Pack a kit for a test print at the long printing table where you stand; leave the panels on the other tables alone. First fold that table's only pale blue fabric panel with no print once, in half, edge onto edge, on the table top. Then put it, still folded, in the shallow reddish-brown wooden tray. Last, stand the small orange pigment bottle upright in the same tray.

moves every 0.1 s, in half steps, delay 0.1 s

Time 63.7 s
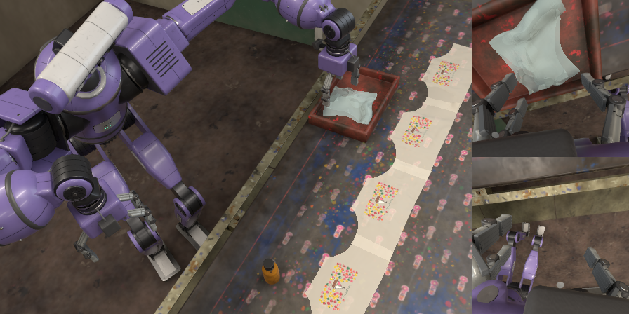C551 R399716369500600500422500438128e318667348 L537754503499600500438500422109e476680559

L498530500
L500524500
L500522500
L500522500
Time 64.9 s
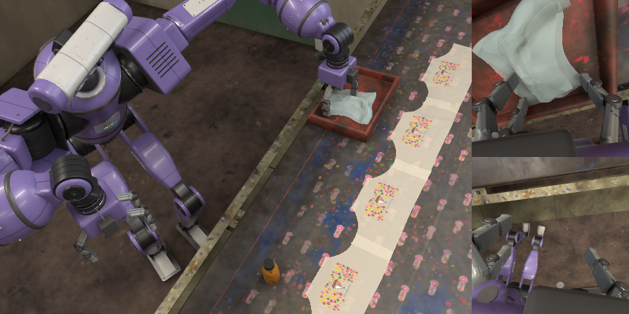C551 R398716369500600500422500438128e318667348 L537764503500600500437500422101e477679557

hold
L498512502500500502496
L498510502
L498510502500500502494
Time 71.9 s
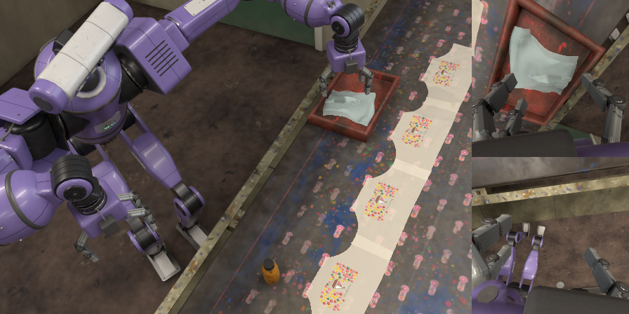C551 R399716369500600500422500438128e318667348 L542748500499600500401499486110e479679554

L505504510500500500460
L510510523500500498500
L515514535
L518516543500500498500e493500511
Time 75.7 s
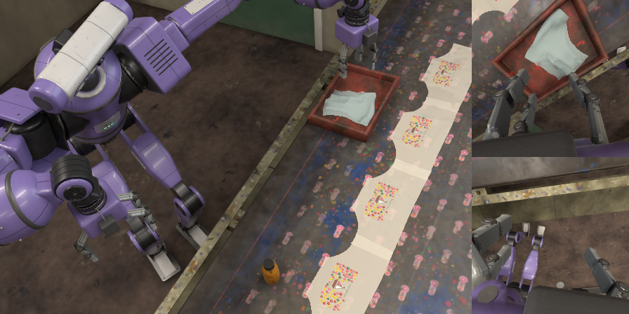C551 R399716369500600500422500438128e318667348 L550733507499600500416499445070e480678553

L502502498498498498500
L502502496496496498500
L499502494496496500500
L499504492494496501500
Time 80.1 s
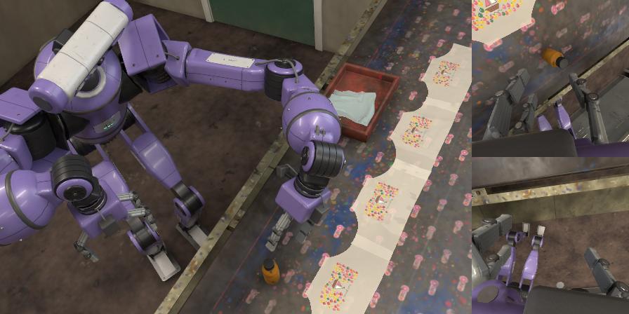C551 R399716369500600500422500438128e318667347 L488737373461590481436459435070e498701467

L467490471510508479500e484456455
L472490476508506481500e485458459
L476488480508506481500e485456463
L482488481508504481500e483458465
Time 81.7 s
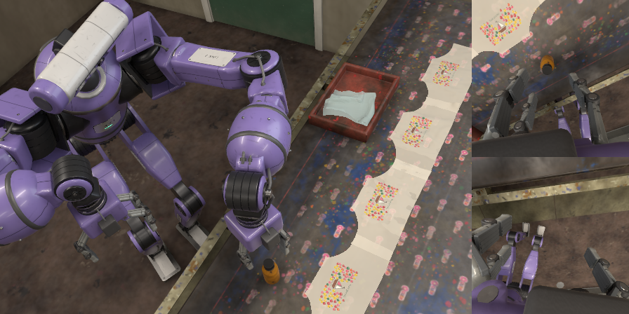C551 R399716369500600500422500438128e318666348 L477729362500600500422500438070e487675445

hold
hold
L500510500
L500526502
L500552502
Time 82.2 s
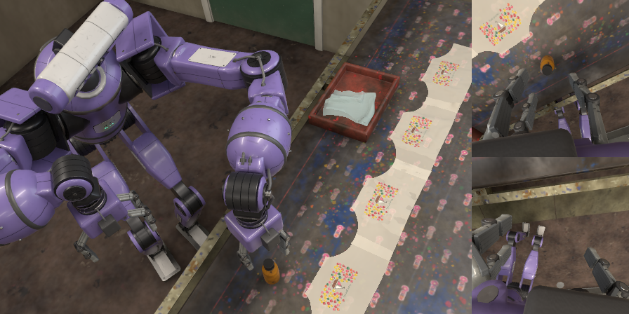C551 R399716369500600500422500438128e318666348 L477731362500600500422500438070e487676445

L500576502
L500588502502500502500e504534500
L500586502
L500570500
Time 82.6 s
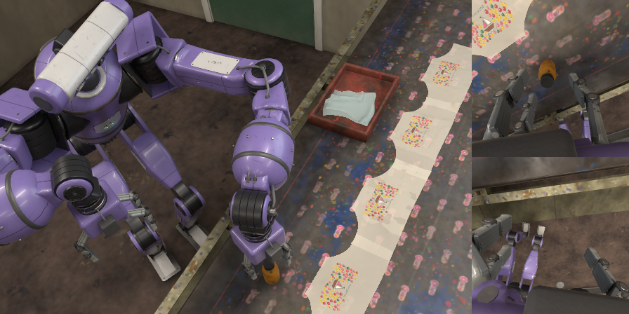C551 R399716369500600500422500438128e318666348 L477747362500600501422500438070e489683446

L500550500
L500526500
L500510500
hold
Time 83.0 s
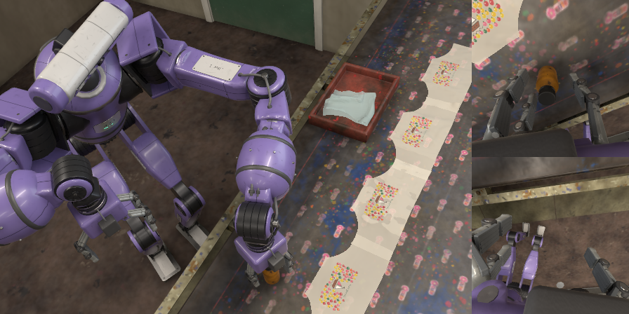C551 R399716369500600500422500438128e318666348 L477757362499600501422500438070e489688445

L500500500500500500460
L500500500500500500460
L500500500500500500460
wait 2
L500498500500500500463
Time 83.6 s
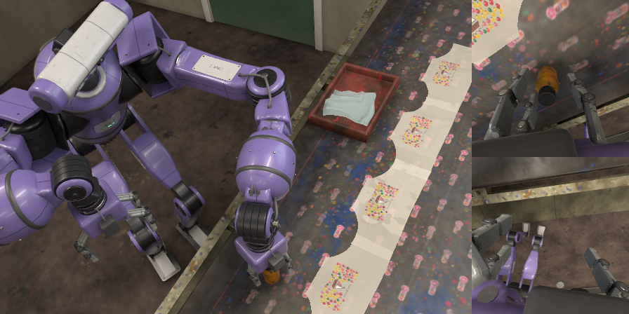C551 R399716369500600500422500438128e318666348 L477757362500600501422500438055e489688445

hold
hold
hold
hold
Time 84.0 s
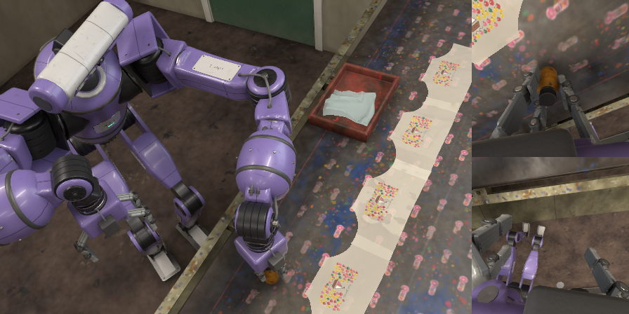C551 R399716369500600500422500438128e318666348 L477757362500600501422500438028e489688445

hold
L500494500
L500482500
L500464500
L500450500
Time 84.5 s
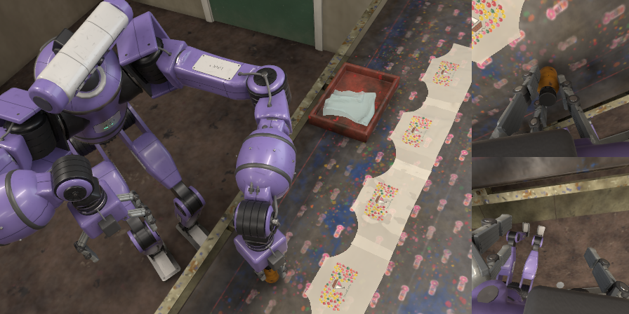C551 R399716369500600500422500438128e318666348 L477754362500600501422500438028e489688445

L500450500
L500462500
L500478500
hold
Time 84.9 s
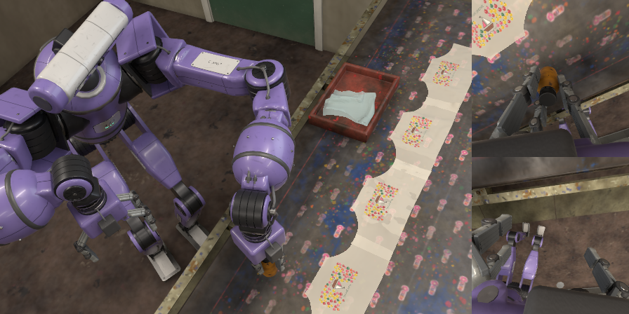C551 R399716369500600500422500438128e318666348 L477745362500600501422500438028e489684446

hold
L500498502
L507492511
L514482527
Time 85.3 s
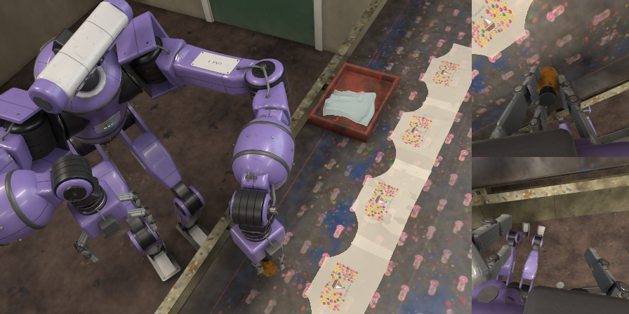C551 R399716369500600500422500438128e318666348 L477744363500600501422500438028e489683446

L524472550e524480552
L534468569e530472570
L541474583
L546484590
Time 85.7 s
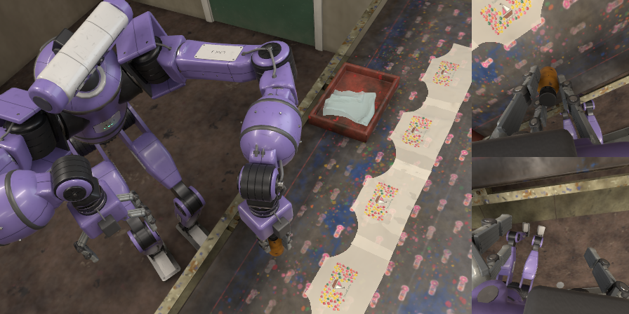C551 R399716369500600500422500438128e318666348 L483738375500600500422500438028e494679456

L548494594
L548498594
L546500592
L546500592e508488594
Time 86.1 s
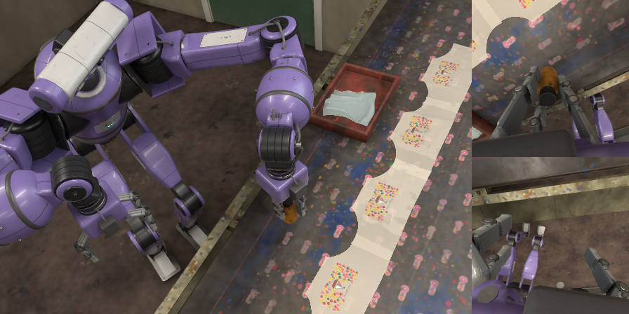C551 R399716369500600500422500438128e318666348 L494737396500600500422500438028e500677477

L546500594e502484592
L546498594
L546500594
L548500592
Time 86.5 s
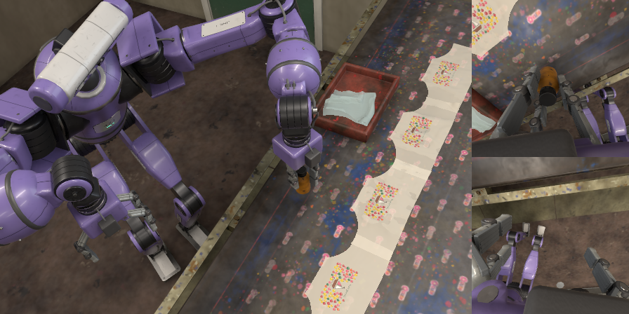C551 R399716369500600500422500438128e318666348 L504737417500600500422500438028e500675498

L548500592
L546498592
L546498592
L546500592
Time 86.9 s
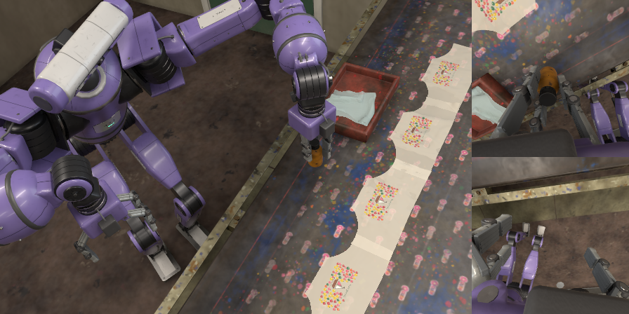C551 R399716369500600500422500438128e318666348 L514737437500600500422500438028e496673517

L546500592
L546498592
L548498594
L546500594
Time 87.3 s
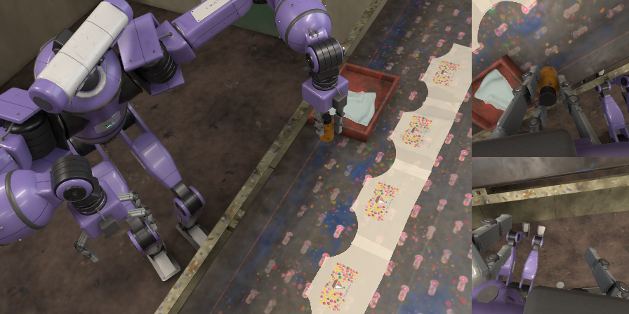C551 R399716369500600500422500438128e318666348 L524737458499600500421500438028e489669532

L546500592e468490547
L546500592e471496541
L548498592
L548500594
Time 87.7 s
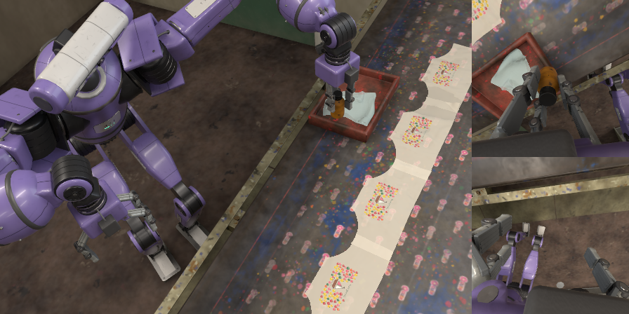C551 R399716369500600500422500438128e318666348 L534737479499600500421500438028e482667543

L546500594
L546500592
L546498592
L546500594e489504515
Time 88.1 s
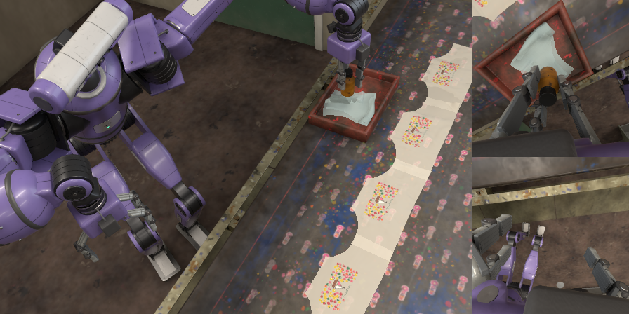C551 R399716369500600500422500438128e318666348 L543737497499600500421499438028e477665548

L546502592
L543508585
L531534564
L519558535
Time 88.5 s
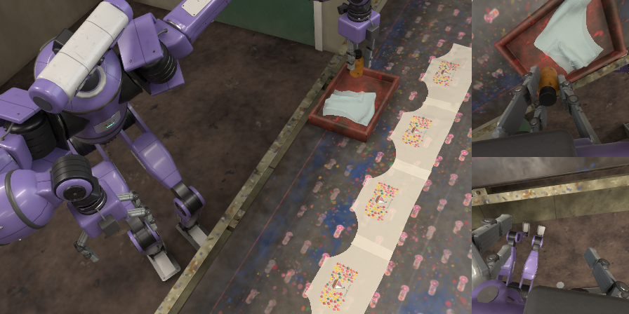C551 R399716369500600500422500438128e318666348 L554738519499600500422499438028e476665549

L507564513
L502554504
L498538500
L498524498
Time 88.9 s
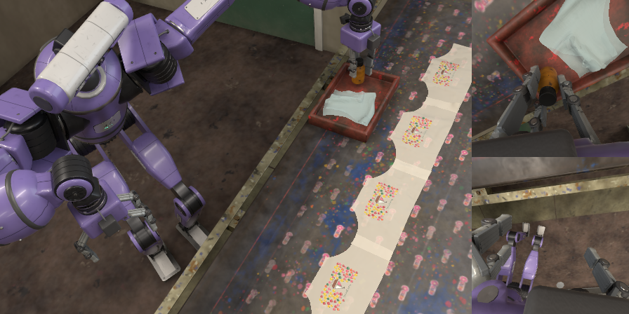C551 R399716369500600500422500438128e318666348 L556751523499600500422500438028e479667547

L500512500
hold
hold
L500504500500500500512
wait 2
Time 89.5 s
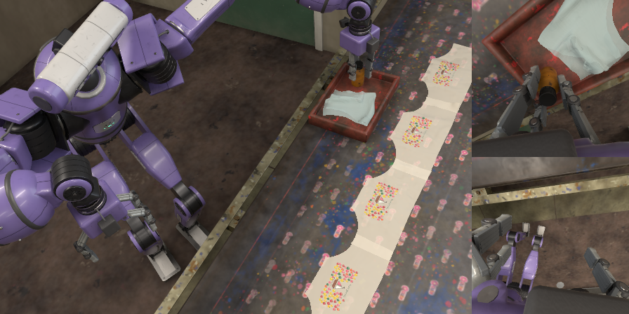C551 R398716369500600500422500438128e318666348 L556753523500600500421500438028e479667547

hold
hold
L500498500
L500498500500500500510
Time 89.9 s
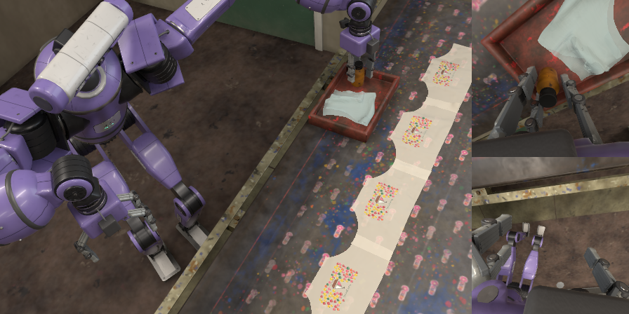C551 R399716369500600500422500438128e318666348 L556754522499600500421500438040e479667547

hold
L500502500500500500507
hold
L500496500
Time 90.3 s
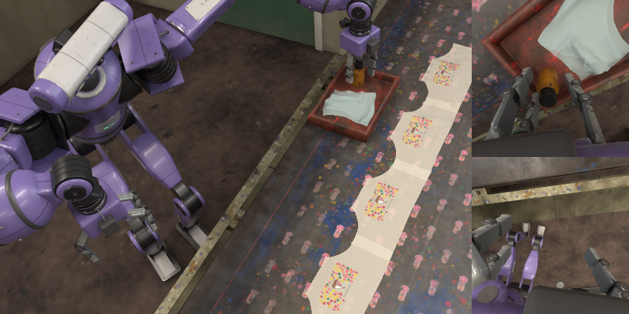C551 R399716369500600500422500438128e318666348 L556754522500600500421500438054e479667547

L500484500
L500470500
L500450500
L500434500
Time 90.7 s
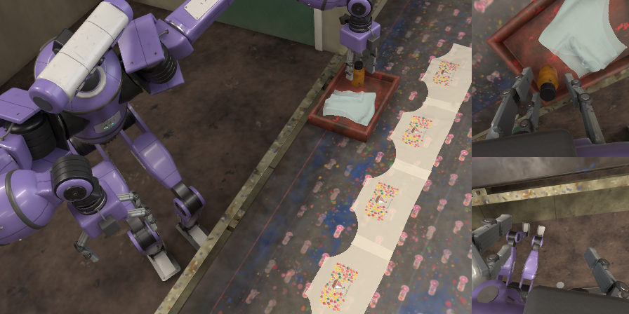C551 R399716369500600500422500438128e318666348 L556749522500600501421500438055e479666548

L500420500
L500412500e493498509
L500416498
L502426500
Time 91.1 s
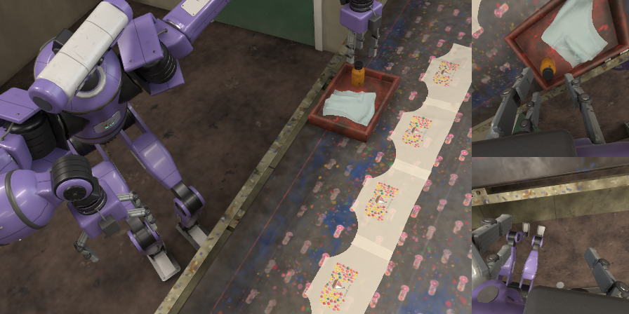C551 R399716369500600500422500438128e318666348 L556731522500600500421500438054e476665550

L502446500
L500464498
L500482500
L500496500
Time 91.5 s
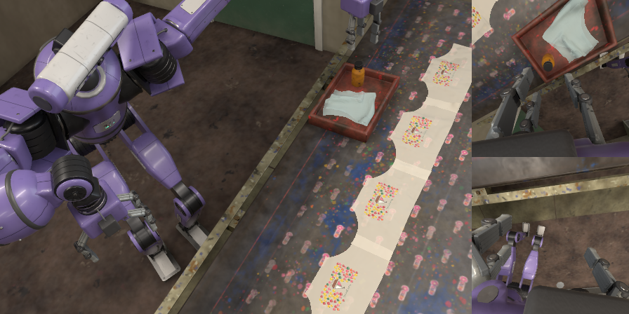C551 R399716369500600500422500438128e318666348 L556720522500600500422500438054e476664549

hold
hold
hold
hold
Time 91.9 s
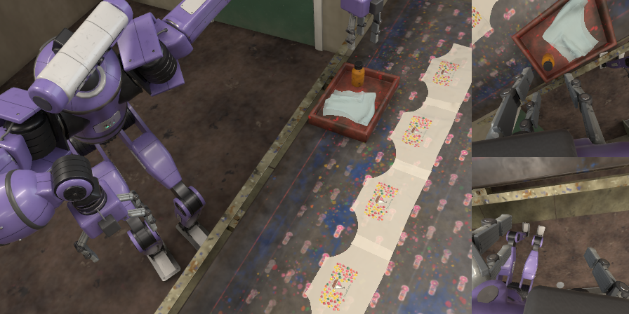C551 R399716369500600500422500438128e318666348 L556720522500600500421500438055e476664549

hold
hold
hold
hold
